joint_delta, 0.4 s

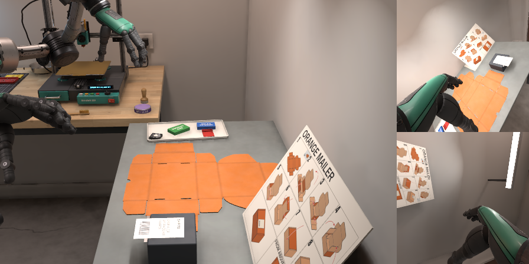R joints 78 55 -66 118 8 -58 27, 607 -174 1255, 83 -36 -43, 56 62 55, 96, tips 15 -12 123, 21 106 124, 4 106 125, -13 107 122, -28 104 102. L joints 50 74 -7 116 78 -101 28, 417 362 1245, 0 0 -100, -100 0 0, 96, tips 15 12 123, 21 -106 124, 4 -106 125, -13 -107 122, -28 -104 102. Torso joints 329. Base. Camera 1082 -654 1571, -36 84 -41, 92 39 -1

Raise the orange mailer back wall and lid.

R456509578499723367650500t500500500i500500500r500500500l500500500
